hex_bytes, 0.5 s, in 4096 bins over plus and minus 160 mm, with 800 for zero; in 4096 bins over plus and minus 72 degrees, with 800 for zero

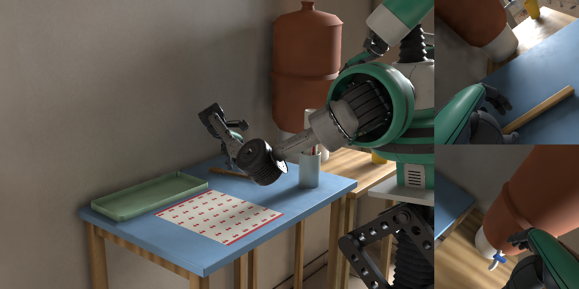R 469 409 1870, 0 100 0, -71 0 70, 96, tips 15 -12 123, 21 106 124, 4 106 125, -13 107 122, -28 104 102. L 48 619 1702, 3 100 4, -51 5 -86, 38, tips 15 -20 124, 24 -73 125, 6 -73 125, -10 -40 66, -21 -39 60. Base. Camera 665, 0 31 95, 100 1 0

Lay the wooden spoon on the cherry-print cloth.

8008008008008008000008008008008008008008008008008008008008008008007F58058608008008009B7800800800800800800800800800800800800800800800800800800
